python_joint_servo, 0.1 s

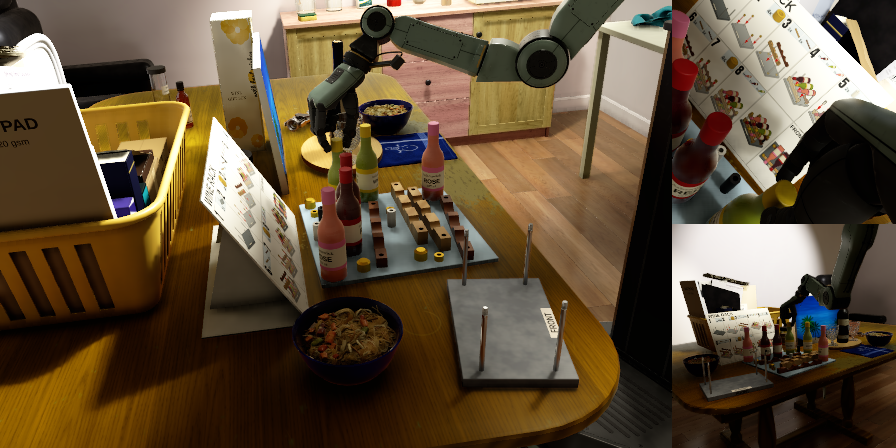R joints 44 29 79 24 -79 -41, 611 -382 191, 1 0 -100, 100 -4 1, 13, tips 20 33 149, 21 79 150, 8 53 90, -14 48 80. Torso joints 723. Base. Camera 1178 747 666, -39 -79 -47, -88 47 -6
arm.servo_j([0.772, 0.508, 1.376, 0.425, -1.385, -0.708])
arm.gripper.move(0.013)
arm.move_thumb(0.020, 0.033, 0.149)
arm.move_index(0.021, 0.079, 0.150)
arm.move_middle(0.008, 0.053, 0.090)
arm.move_ring(-0.014, 0.048, 0.080)
torso.move(0.723)
base.move(0.000, 0.000, 0.000)

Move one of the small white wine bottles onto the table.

arm.servo_j([0.772, 0.508, 1.375, 0.425, -1.385, -0.709])
arm.gripper.move(0.012)
arm.move_index(0.021, 0.074, 0.150)
arm.move_ring(-0.013, 0.048, 0.080)
